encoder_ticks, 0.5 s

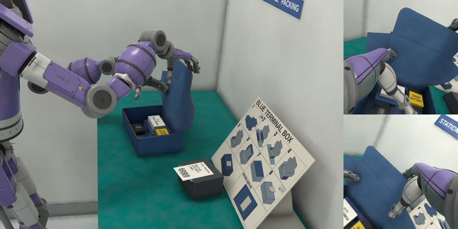R joints 61 15 -32 89 27 -74 15, 615 -52 1118, 25 9 -96, 91 33 26, 96, tips 15 -12 123, 21 105 124, 4 106 125, -13 107 122. L joints 24 13 -16 101 24 -48 60, 545 60 991, 32 -76 -57, -92 -39 0, 96, tips 15 35 107, 21 -128 108, 4 -129 109, -12 -129 106. Torso joints 530. Base. Camera 97 -1344 1646, 32 84 -45, 94 -33 6
2748,2215,1684,3056,2357,1203,2222,96,15,-12,123,21,105,124,4,106,125,-13,107,122,2321,2201,1868,3199,2324,1501,2736,96,15,35,107,21,-128,108,4,-129,109,-12,-129,106,530,0,0,2048

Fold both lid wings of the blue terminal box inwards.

2772,2189,1625,3047,2334,1204,2284,96,15,-12,123,21,106,124,4,106,125,-13,107,122,2351,2178,1805,3198,2247,1488,2818,96,15,35,107,21,-127,108,4,-129,109,-12,-129,106,530,0,0,2048
